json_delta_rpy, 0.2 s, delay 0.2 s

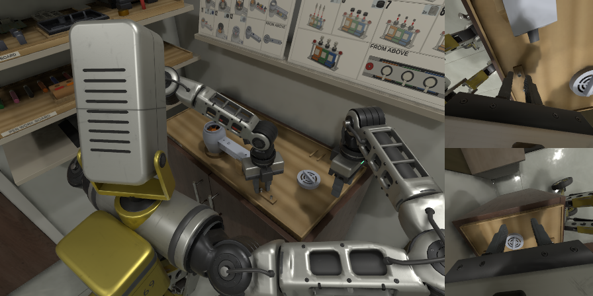R 401 -323 131, 0 0 -100, -97 24 0, 50. L 347 -116 52, 0 0 -100, 71 -71 0, 24. Base. Camera -110 -346 683, 58 47 -67, 56 -82 -9

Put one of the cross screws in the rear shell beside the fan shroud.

{"left": {"position": {"x": 0.0, "y": 0.1, "z": -0.3}, "grip": 0.06}}
